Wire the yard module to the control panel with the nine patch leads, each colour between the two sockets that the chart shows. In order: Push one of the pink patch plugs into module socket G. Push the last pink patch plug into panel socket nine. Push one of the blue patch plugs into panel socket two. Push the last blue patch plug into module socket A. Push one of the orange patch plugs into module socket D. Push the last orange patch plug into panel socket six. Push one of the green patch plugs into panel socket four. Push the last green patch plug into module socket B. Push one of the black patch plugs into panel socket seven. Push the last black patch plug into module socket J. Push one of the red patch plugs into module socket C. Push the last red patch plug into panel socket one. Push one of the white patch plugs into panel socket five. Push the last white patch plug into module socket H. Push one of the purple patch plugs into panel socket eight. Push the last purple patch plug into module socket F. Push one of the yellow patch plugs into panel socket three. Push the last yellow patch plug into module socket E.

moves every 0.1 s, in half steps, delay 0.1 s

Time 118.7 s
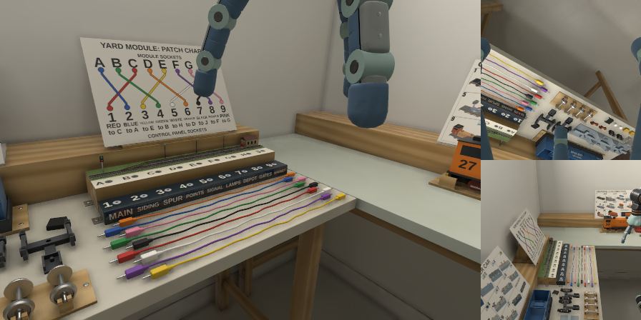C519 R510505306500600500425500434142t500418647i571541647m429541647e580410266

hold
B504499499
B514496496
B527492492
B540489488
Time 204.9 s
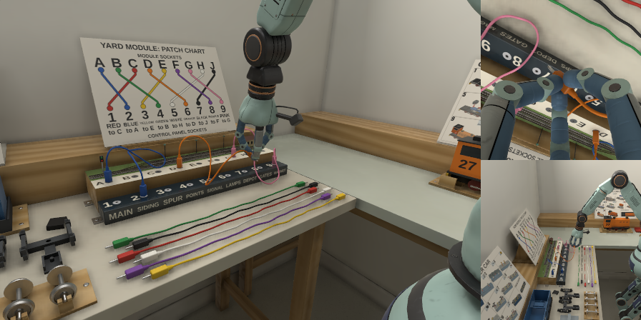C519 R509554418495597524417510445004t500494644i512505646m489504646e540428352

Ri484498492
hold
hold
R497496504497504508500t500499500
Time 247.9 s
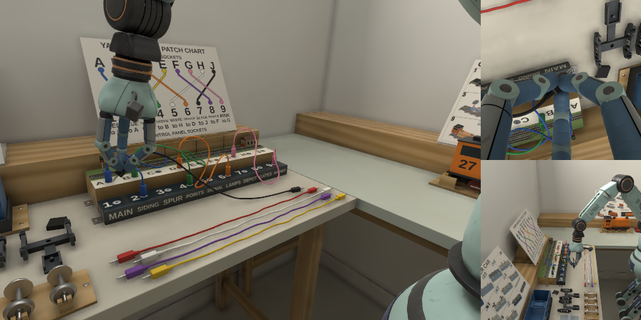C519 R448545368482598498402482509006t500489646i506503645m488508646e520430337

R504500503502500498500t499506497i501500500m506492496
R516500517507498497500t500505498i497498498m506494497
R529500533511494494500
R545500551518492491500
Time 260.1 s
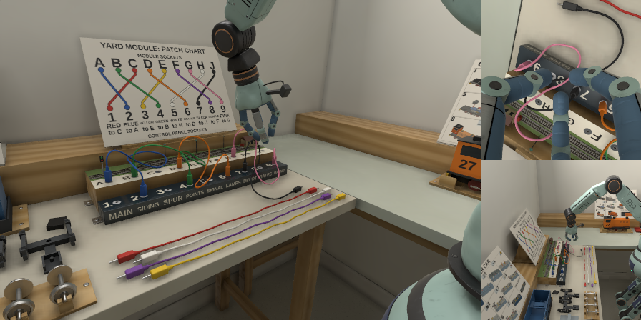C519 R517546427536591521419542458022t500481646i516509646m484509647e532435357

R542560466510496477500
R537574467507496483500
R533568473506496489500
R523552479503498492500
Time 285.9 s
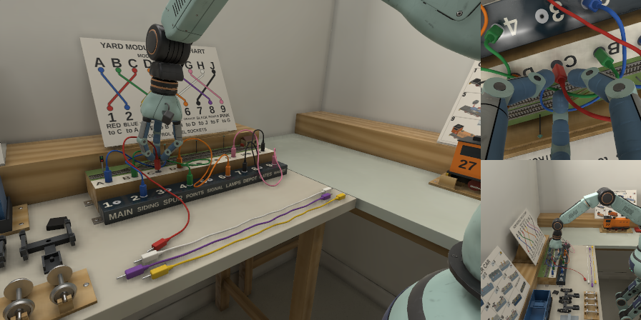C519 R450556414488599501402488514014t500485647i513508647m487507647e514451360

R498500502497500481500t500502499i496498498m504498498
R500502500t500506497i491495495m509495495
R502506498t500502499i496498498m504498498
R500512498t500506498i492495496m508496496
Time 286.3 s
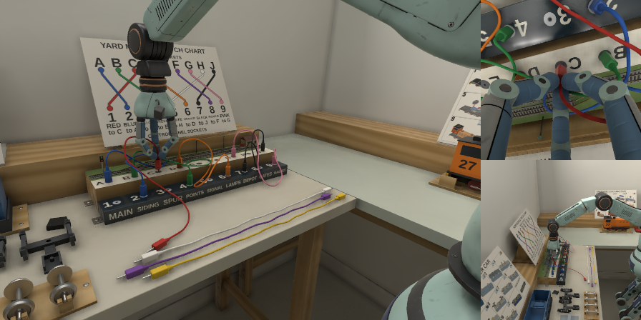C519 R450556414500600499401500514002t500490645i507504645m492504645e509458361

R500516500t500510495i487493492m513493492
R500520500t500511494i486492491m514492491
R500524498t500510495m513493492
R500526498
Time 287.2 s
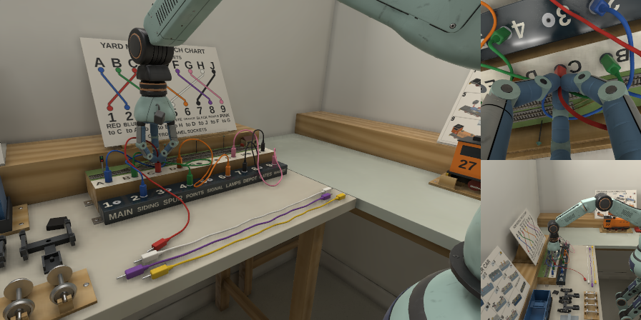C519 R450558414499600500401499514001t500491645i507504644m493504644e509459362

R502502498t500501499i496498498m504498498
R502494498t500493501i506503501m495503501
R502482498t500491502i509505502m491505502
R505458495497500504500t500491502i510506502m491506502
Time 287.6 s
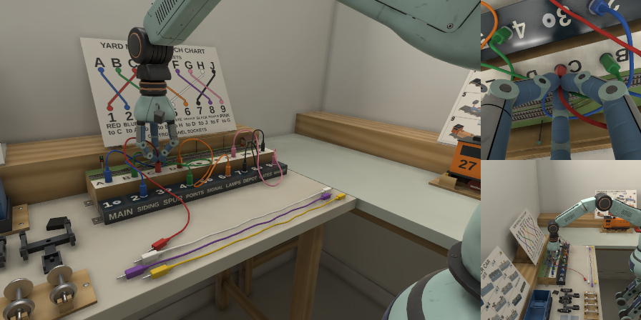C519 R450557414500600499401500514006t500487645i509505645m491505645e509457361

R508438487493500507500t500496501i506503502m494504502
R517444470484498512500i502501500
R524460449475498518500
R533482432470498522500m500500499
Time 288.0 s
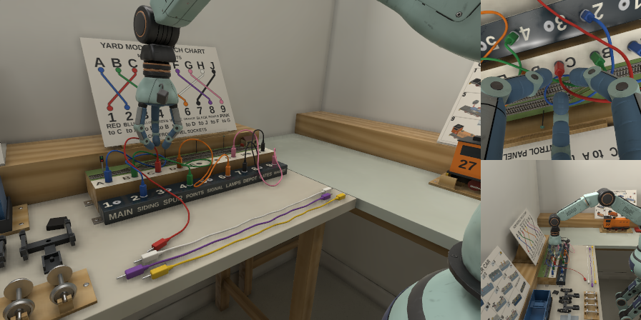C519 R453546408493599491401494513022t500481647i516509647m483510647e516447359

R539500419468496521500
R542510411468496521500
R545516406468498523500
R542528409470498522500
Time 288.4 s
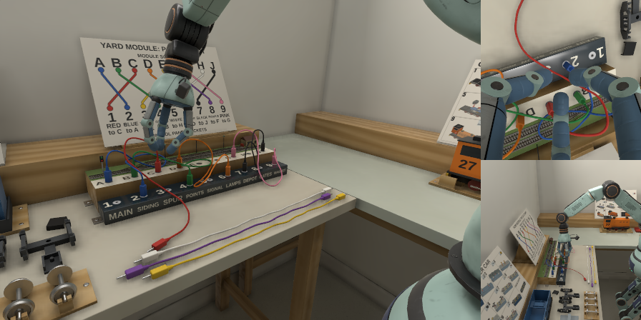C519 R460545392479594472403483514021t500481647i516509646m484510646e523440356

R539544415473496520500m500500501
R533564430477498515500
R527576443484498510500
R521570459489498506500
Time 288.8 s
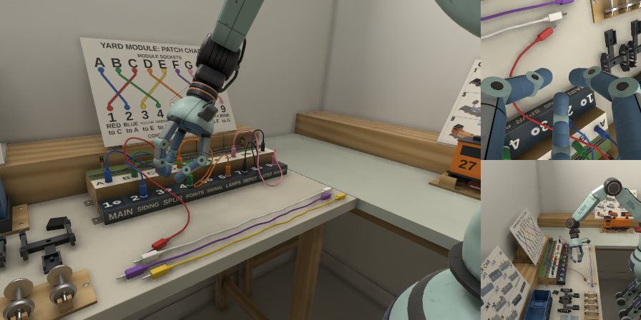C519 R468554374467583454406472517022t500481647i516509646m483510647e526438357

R514552472493500503500
R508528485498500502500
hold
hold
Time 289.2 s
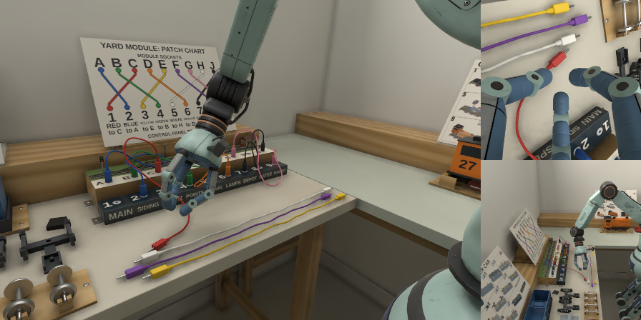C519 R471565367464579450407469518022t500481647i516509646m484510647e524443361

hold
hold
R492512489
R483526477498498500500
R478536472
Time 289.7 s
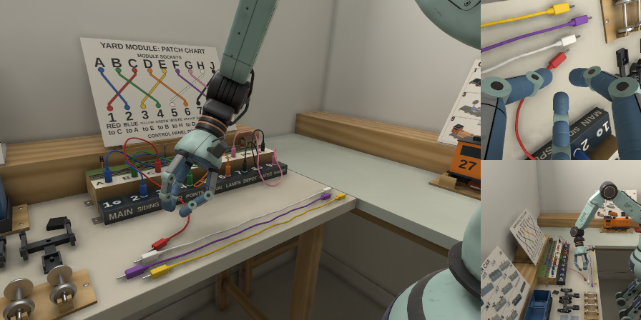C519 R470567365465579450407469518021t500481647i516509646m484510647e522445361

R476538470
R483532477
R492526487
R497524495
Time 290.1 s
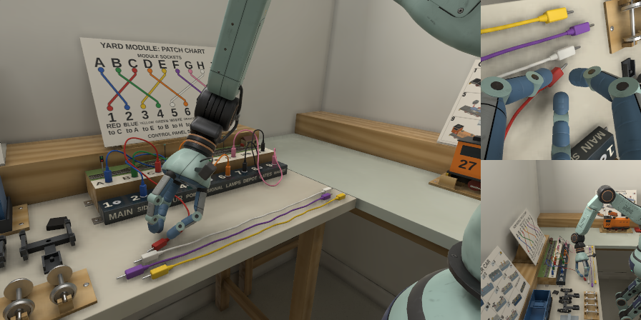C519 R466574360465579449406470517021t500481647i516509646m484510647e518449362

R498522500
R498516500
R500510500500498500500t500506500i496498501m505497500
R500508500
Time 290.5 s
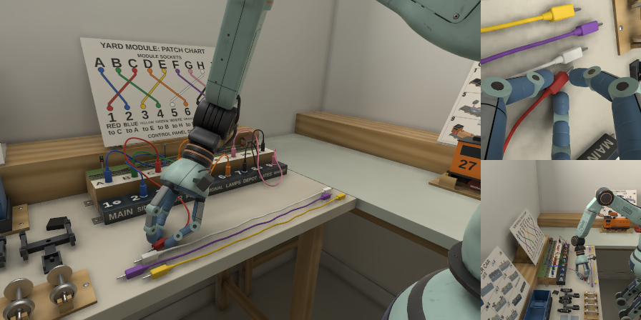C519 R466578360465578449406470518020t500483646i516509646m484510647e516452363

R498508500t500503501i496498500m504496500
Rt500497501i494497500m499499500
Ri495497499
Ri495497499
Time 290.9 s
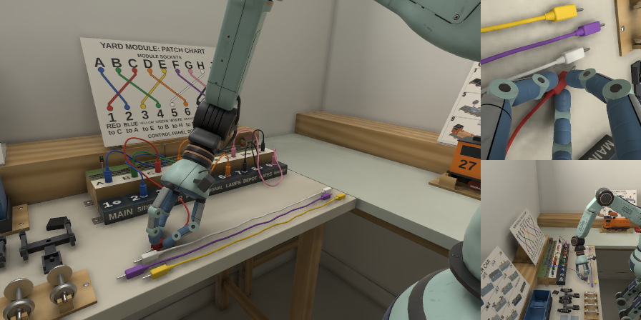C519 R466578360466578448406470517011t500488646i511506647m488509647e516452363

Rt500499500i498499498m501497499
Rt500503499i493496496m506494497
Rt500504498i492495495m507493496
R500504500t500505499i491495496m507494496
R500490500
R500476500t500505498i490495495m508494496
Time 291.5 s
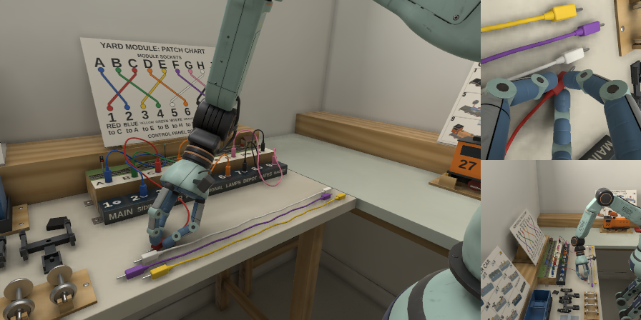C519 R466578360465578448406470517009t500488645i510505647m489509646e516452363

R498468502t500507496i495497497m510493494
R498468502504498499500t500509496i498499499m510491494
R493470503513496494500
R491470505522494491500i499499500m510490494
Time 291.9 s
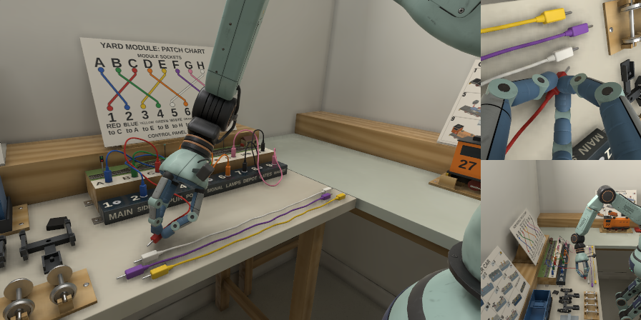C519 R465571360467580450406470515004t500488646i504502644m490509646e518446359

R489466506526492488500
R487462508530490488500
R484460510532490489500t500509495i498498499m510488493
R485460508530492486500i499499499m509488493
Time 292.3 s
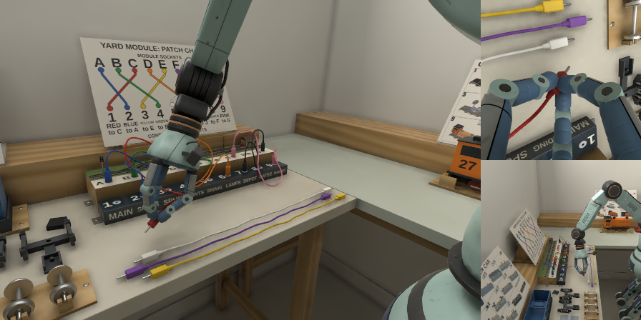C519 R463564362476591467403476503004t500488646i504502644m490509647e519437349

R485462508530492486500
R485464508528492488500t499510495m509488493
R487470506524492491500t499510495i499499500m509487493
R491480505517494493500i500500501
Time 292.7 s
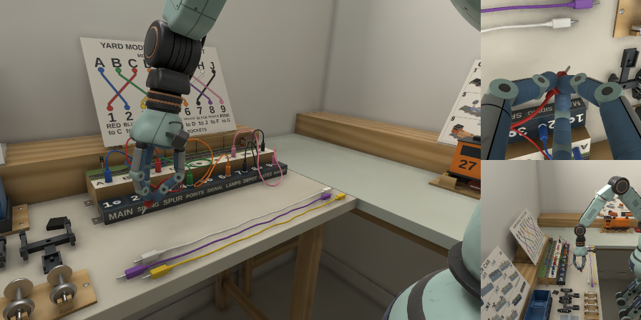C519 R460557364485598484401484494004t500488646i504502644m490508646e520432342

R495488503511498496500t499510495
Rt499510495
hold
hold
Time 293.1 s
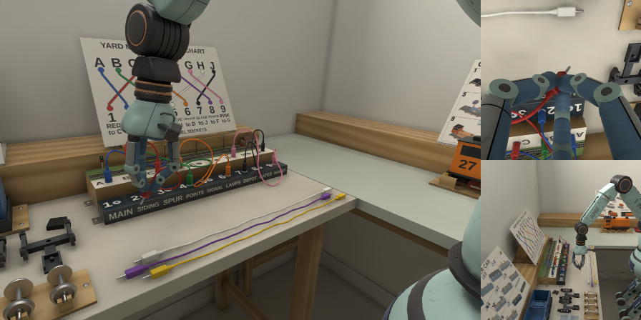C519 R459554365489599493401488490004t500488646i504502645m490508647e520431340

R491492505507498497500t499508496i500499500m508488494
R482482509517494495500t499508496m507488494
R476476514526492492500t499508496i501500500
R469472517530492488500t499508496
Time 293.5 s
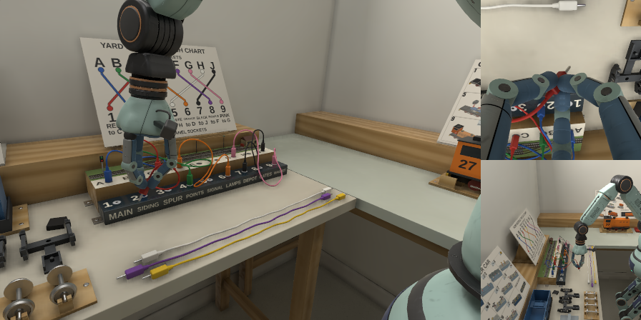C519 R457552367492600501401492486004t500488646i504502645m489508647e519430337

R462472521532490487500t499508496m508489494
R460476522534490487500t499509495i500499500m509488493
R460484522536490489500t499511494i499499499m510487492
R460490524536490489500t499511494m511487491
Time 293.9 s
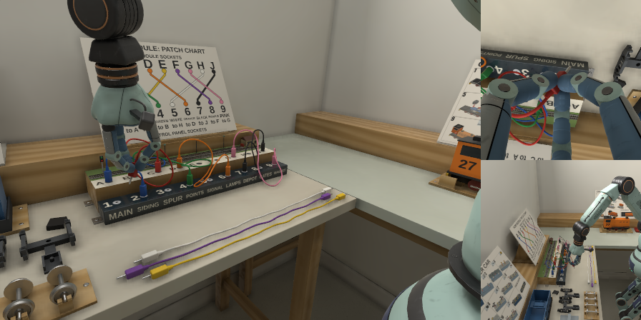C519 R450546372499598521402503479005t500488646i505502645m489508647e515432334

R460498524534490487500t499511494
R460506522534490487500t499511495m510487492
R462522521532490489500t499511494
R467540519528490490500
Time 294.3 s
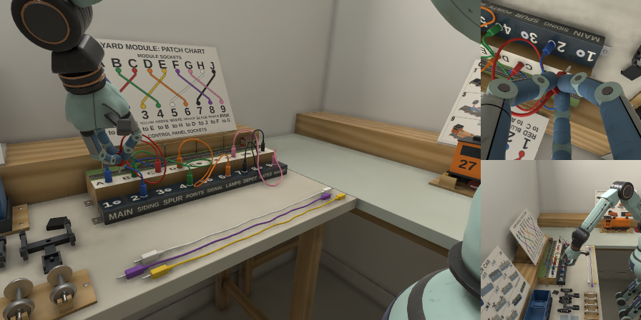C519 R440546378505587549405520474004t500488646i505502645m490508646e503440331

R477560515521494493500
R489572506515496496500
R498564502
R502546500t499509495m508488493
